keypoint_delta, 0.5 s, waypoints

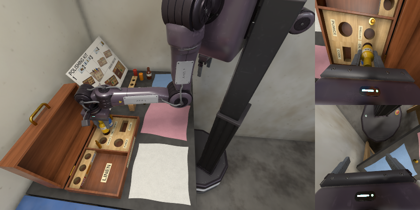R 263 575 808, 0 100 0, -63 0 -78, 110. L -293 601 423, 0 100 0, -100 0 9, 34. Base. Camera 1508, -4 74 67, 100 5 0

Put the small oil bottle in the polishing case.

R500500500500500500500500500 L499509498534501496467501503 B500500500
